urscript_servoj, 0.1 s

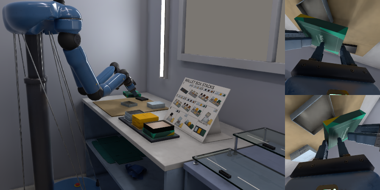R joints -47 26 84 2 -65 38, 526 270 104, 46 54 -71, -27 84 47, 33. L joints 34 10 111 33 -100 -22, 522 370 106, 53 -28 -80, 8 96 -28, 52. Torso joints 637. Base. Camera 95 -1645 513, 25 95 -21, 97 -25 1
servoj([-0.8169, 0.4483, 1.4657, 0.0384, -1.1285, 0.6685]) # right
rq_move(165) # right
servoj([0.5905, 0.1777, 1.9431, 0.5672, -1.7520, -0.3794]) # left
rq_move(113) # left
set_torso([0.637])
set_base([0.000, 0.000, 0.0000])

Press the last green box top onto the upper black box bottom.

servoj([-0.7891, 0.3530, 1.6272, -0.0267, -1.1881, 0.7584]) # right
rq_move(168) # right
servoj([0.4872, 0.1765, 1.9549, 0.5931, -1.7764, -0.3794]) # left
rq_move(117) # left
set_base([0.000, 0.000, 0.0001])
